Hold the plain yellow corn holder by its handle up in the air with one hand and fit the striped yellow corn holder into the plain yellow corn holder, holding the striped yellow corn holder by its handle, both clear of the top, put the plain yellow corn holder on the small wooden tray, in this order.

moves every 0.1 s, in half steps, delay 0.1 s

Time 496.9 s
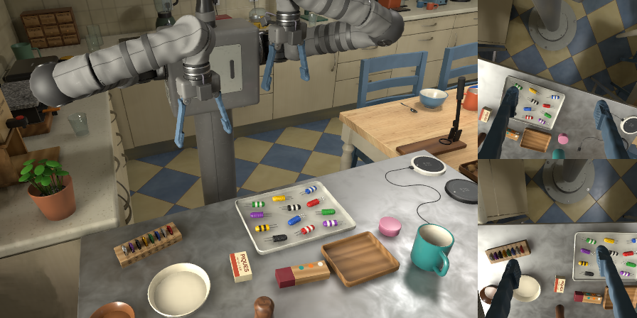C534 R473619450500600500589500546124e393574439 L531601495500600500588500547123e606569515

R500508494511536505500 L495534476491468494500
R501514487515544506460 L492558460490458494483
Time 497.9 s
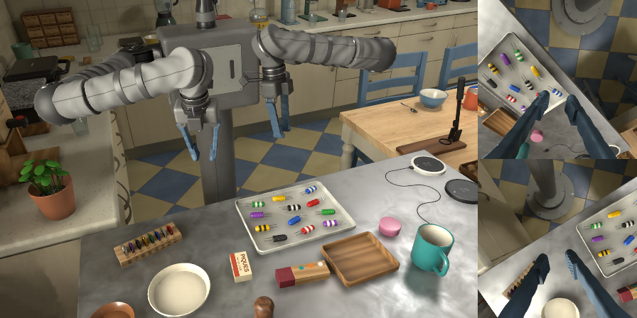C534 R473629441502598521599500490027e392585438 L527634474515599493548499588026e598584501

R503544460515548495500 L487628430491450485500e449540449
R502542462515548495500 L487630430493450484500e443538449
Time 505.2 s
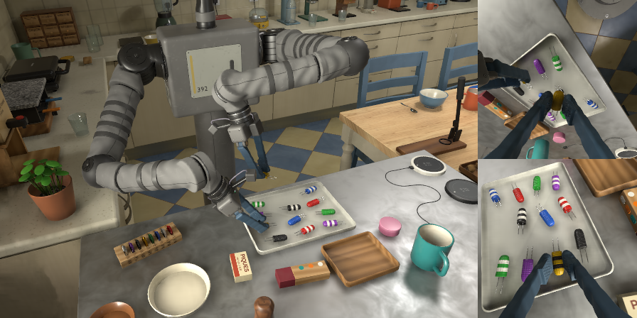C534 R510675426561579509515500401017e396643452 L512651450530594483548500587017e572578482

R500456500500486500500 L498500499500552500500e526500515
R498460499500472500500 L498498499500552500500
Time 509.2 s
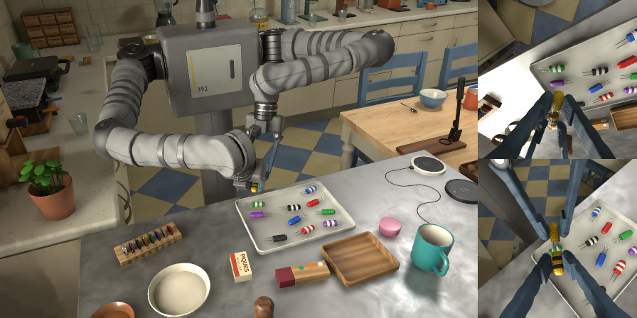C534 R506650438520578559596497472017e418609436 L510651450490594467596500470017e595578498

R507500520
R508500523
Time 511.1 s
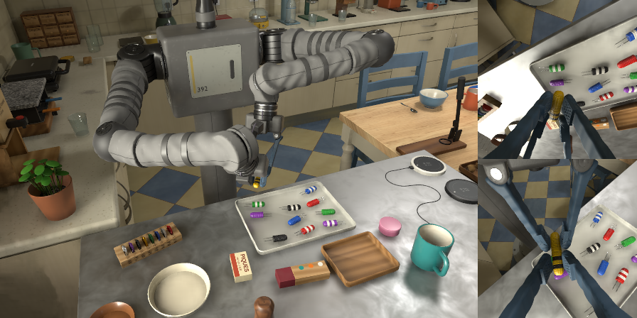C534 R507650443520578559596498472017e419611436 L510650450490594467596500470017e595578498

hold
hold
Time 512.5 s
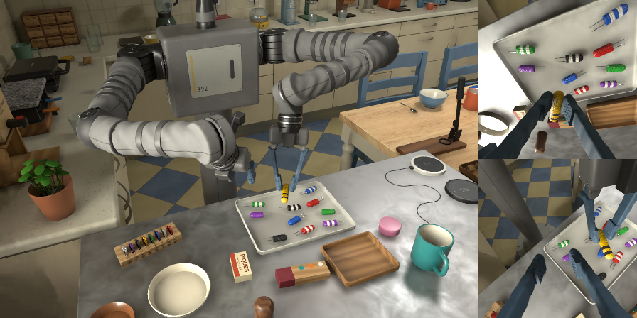C534 R496638432520578559596497471040e412601435 L529654435494594467599501484017e600581503

L607528407498462499500
L607532407498462499500e495530491
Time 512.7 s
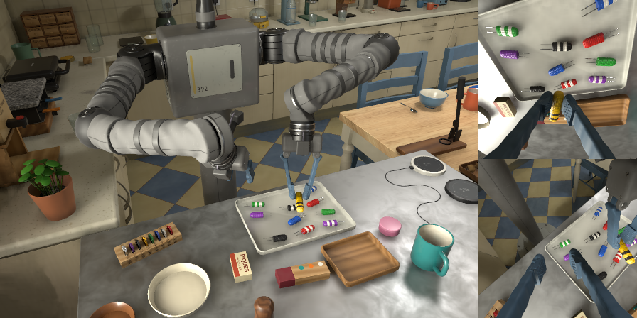C534 R496637432520578559596497471040e412600435 L537656428497594466600501494017e601583504

L605536406498464499500
L602540408498468499500
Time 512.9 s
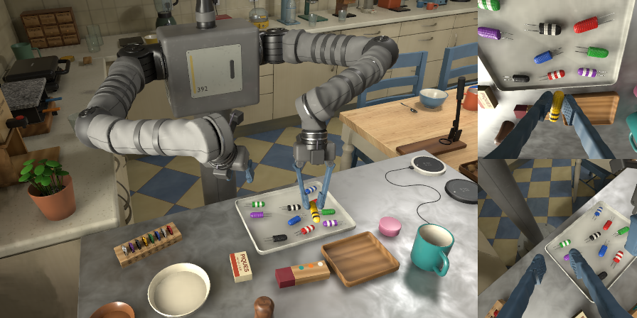C534 R496637432520578559596497471040e412600435 L545659421500594466600501504017e601584504

L601546409498472499500
L593558415498478499500
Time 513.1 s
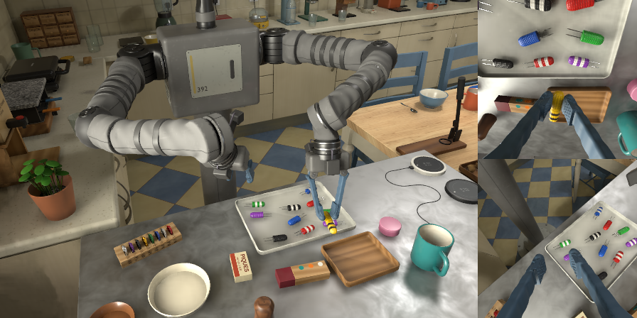C534 R496637432520578559596498471040e412600435 L553662414503594466599501513017e600587503

L582574425498484499500
L562576443
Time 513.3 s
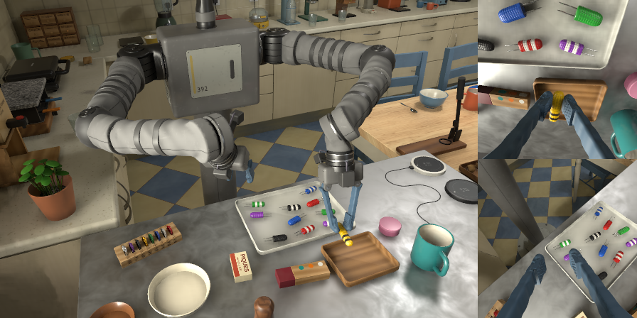C534 R496637432520578559596498471040e412600435 L560666407505594467598501519017e598590501

L538564466
L518544483
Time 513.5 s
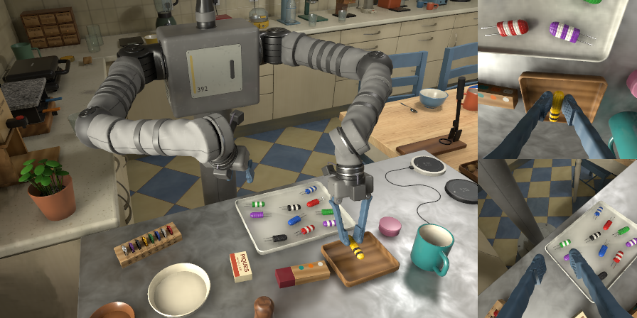C534 R496637432520578559596498471040e412600435 L565672402506594467598501521017e597594499

L504528495
L499520497
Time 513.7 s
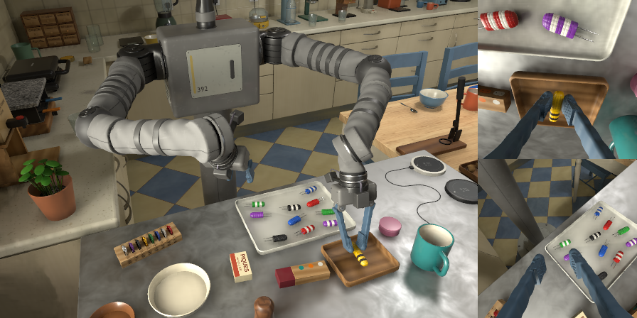C534 R496637432520578559596498472040e412600435 L567676401506594466598501522017e596596498

L498514499
hold
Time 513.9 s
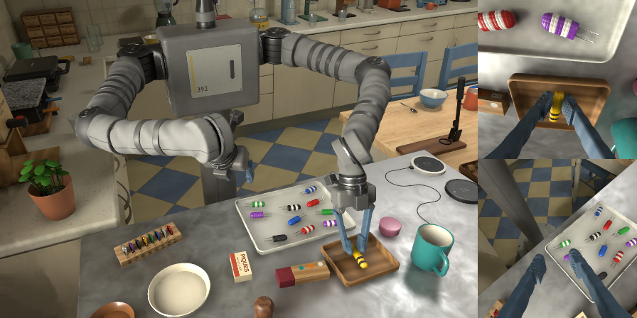C534 R496637432520578559596498471040e412600435 L567677401506594466598501521017e596597498

hold
hold
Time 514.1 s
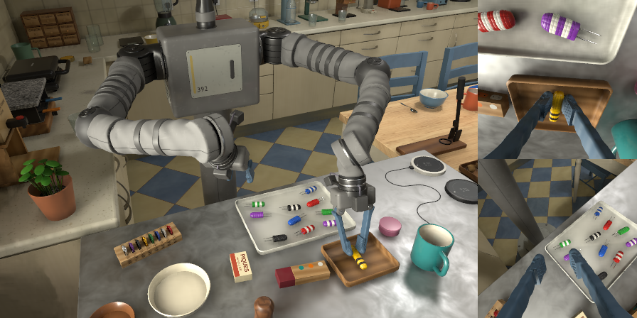C534 R496637432520578559596498471040e412600435 L567678401506594466598501521017e595598498

hold
L500500500500498500517
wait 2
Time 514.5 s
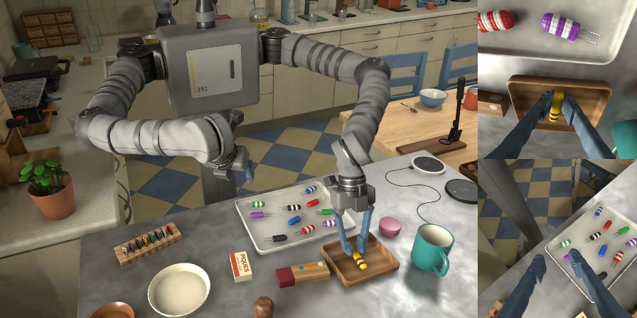C534 R496637432520578559596498471040e412600435 L567678401506594466598501522017e595598498

hold
hold
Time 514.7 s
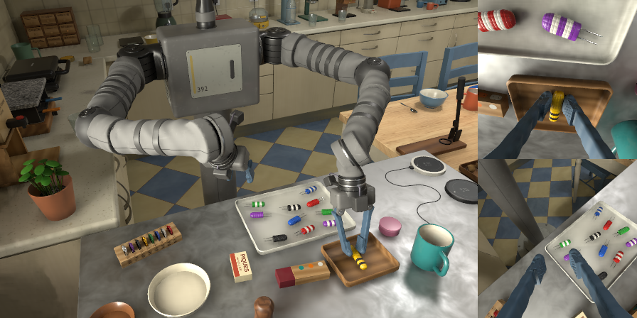C534 R496637432520578559596498471040e412600435 L567678401507594466597501522028e595598498

hold
L500492500
L500478500
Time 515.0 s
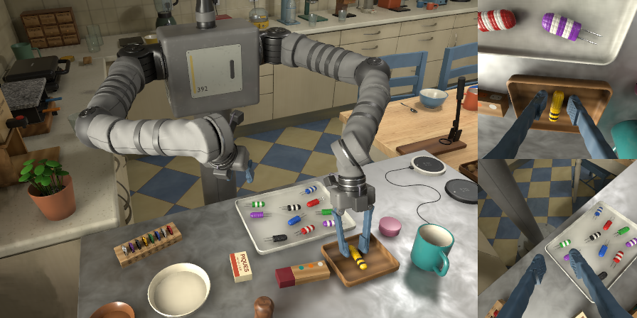C534 R496637432520578559596498471040e412600435 L567678401507594466597501522034e595598498

L499454502
L500428506
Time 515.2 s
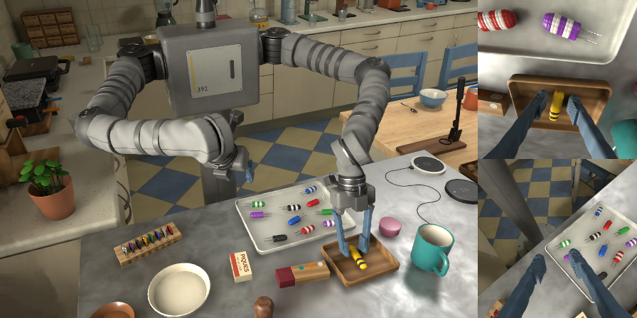C534 R496637432520578559596498471040e412600435 L567677401507594466597501522034e595597498

L497402512
L496386520
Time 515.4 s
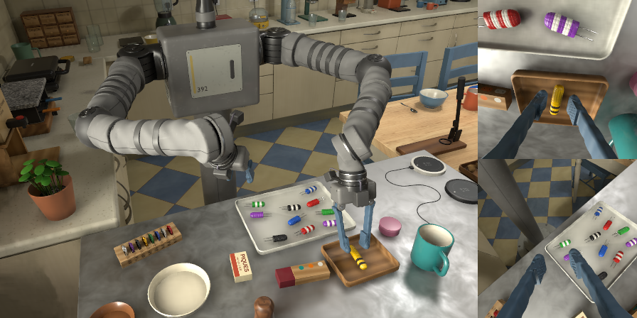C534 R496637432520578559596498471040e412600435 L567672401507594466597501522034e596595498

L495386524
L496402526
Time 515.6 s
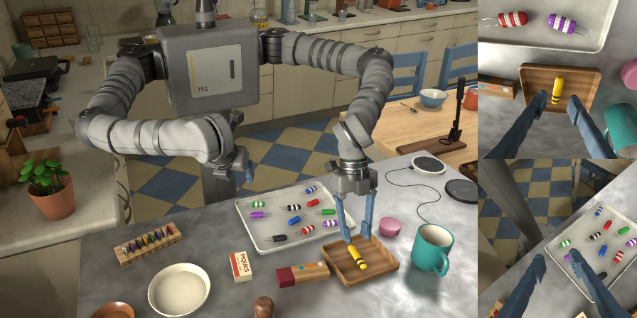C534 R496637432520578559596498471040e412600435 L566664403507594466597501522034e597590499

L495430522
L498460514
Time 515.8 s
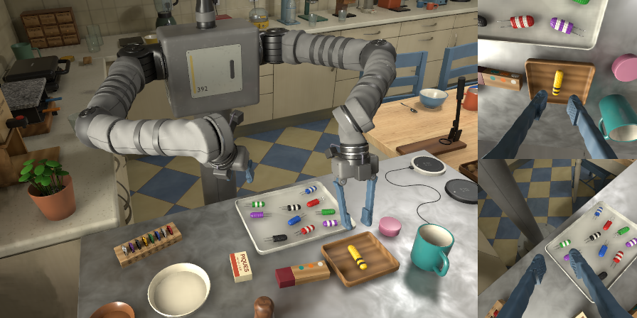C534 R496637432520578559596497471040e412600435 L566655405507594466597501522034e599585501

L500482506
hold
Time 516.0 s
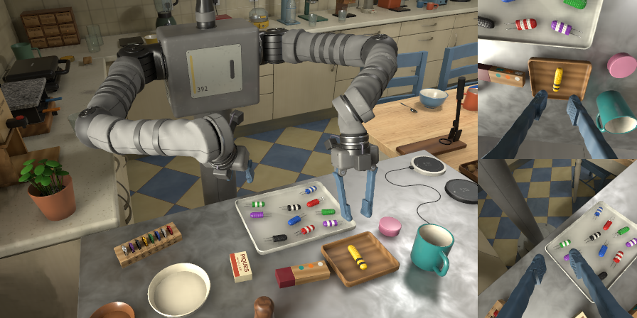C534 R496637432520578559596497471040e412600435 L566651406507594466597501522034e599582502

hold
hold
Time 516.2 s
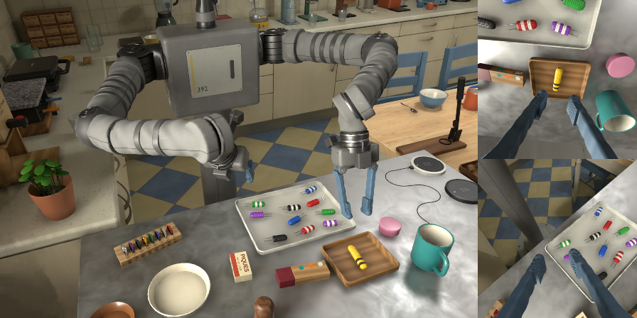C534 R496637432520578559596498471040e412600435 L566650406507594466597501522034e599582502

hold
hold
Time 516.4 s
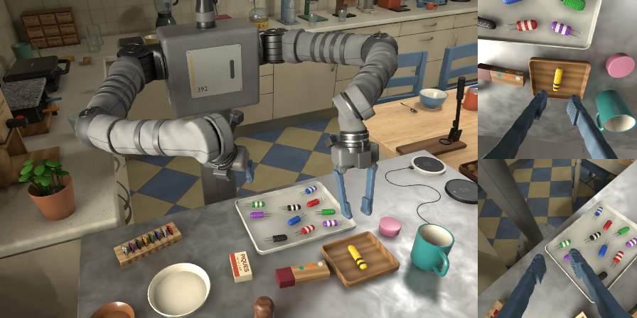C534 R496637432520578559596498471040e412600435 L566650406507594466597501522034e599582502

hold
hold
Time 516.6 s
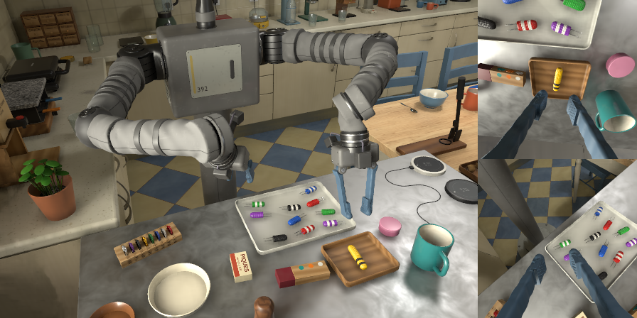C534 R496637432520578559596498471040e412600435 L566650406507594466597501522034e599582502

hold
hold
